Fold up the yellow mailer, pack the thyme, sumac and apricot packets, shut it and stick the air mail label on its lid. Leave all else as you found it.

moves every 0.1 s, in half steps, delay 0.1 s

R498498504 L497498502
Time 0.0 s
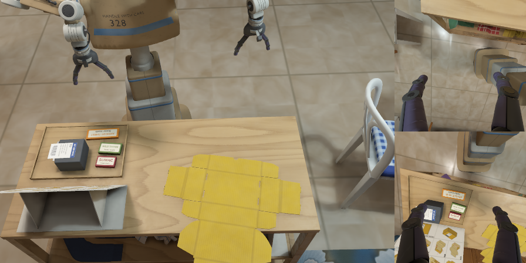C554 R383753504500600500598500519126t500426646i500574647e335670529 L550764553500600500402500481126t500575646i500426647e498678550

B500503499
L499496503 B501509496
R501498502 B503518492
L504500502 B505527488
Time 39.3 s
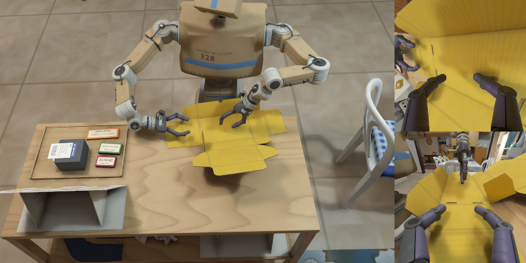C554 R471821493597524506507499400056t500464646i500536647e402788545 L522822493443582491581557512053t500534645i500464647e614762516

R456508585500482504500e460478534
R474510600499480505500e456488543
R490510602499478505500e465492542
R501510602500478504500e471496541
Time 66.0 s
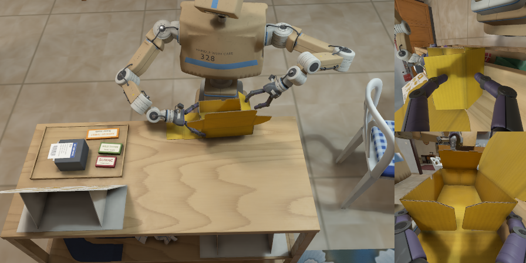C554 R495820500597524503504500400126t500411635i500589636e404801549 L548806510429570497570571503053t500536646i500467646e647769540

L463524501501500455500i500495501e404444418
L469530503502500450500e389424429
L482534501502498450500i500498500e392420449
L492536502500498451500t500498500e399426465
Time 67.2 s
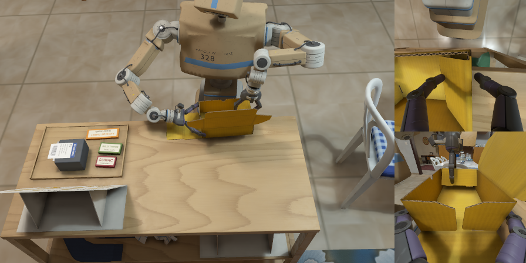C554 R495820500597524503503500400126t500411635i500589636e404801550 L543820510486599499599514504057t500536646i500462647e605742519

L504502502
L508504502t500495500i500499500e501498502
L511506503501500497500t500495500e500490504
L514506503t500495500e496490505
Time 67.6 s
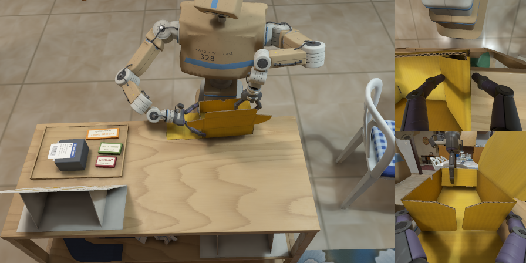C554 R495820500597524503503500400126t500412635i500589636e404801550 L545821510487599499599513504052t500530646i500461647e606741519

L511504503501500497500t500495500e499492503
L511504503t500495500i500501500e500492504
L511506503501500497500t500495500i500501500e499494503
L511504503t500495500i500501500e495494503
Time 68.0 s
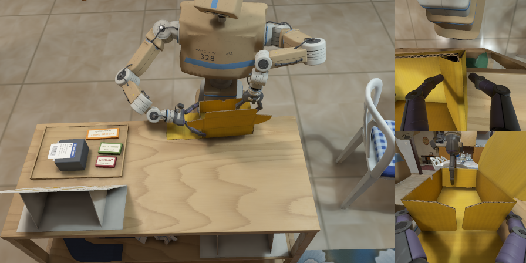C554 R495820500597524503503500400126t500412635i500588636e404801550 L547822510488599500599512504047t500523646i500459647e606739521

L508502502499500498500t500495500i500501500
Lt500495500i500501500
Lt500495500i500501500
Lt500495500i500501500
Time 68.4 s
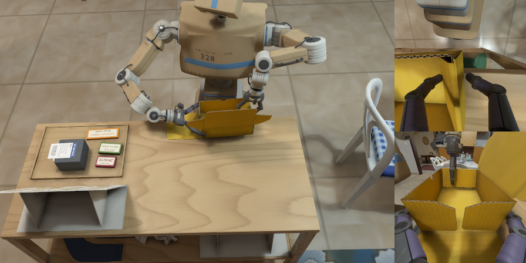C554 R495820500597524503503500400126t500412635i500588636e404801550 L548823510489599500599511504043t500518646i500458646e607738521

Lt500495500i500501500
Lt500495500
Lt500495500i500501500
Lt500495498i500509500
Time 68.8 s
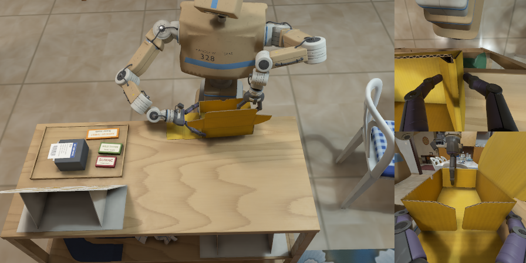C554 R495820500597524503503500400126t500412635i500588636e404801550 L548823510489599500599511504038t500512647i500457646e607738521

Lt500485492i500527495
Lt500476486i500543488
Lt500475485i500541486
Lt500474485i500534487
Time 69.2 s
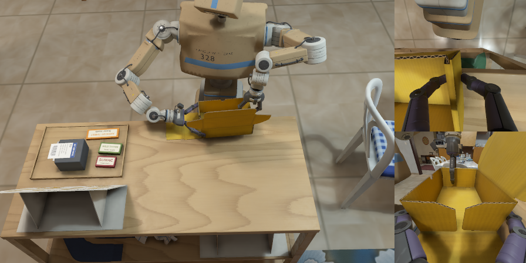C554 R495820500597524503503500400126t500412635i500589636e404801550 L548823510489599500599511504019t500507644i500472645e607738521

Lt500472485
hold
hold
hold
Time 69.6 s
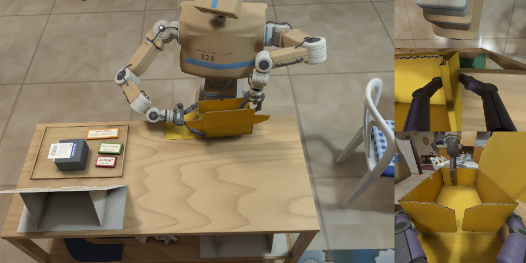C554 R494820500597524503503500400126t500410634i500589636e403800550 L548823510490599500599510504002t500500643i500481643e607738521

Lt500475485i500526489
hold
hold
Li500528487
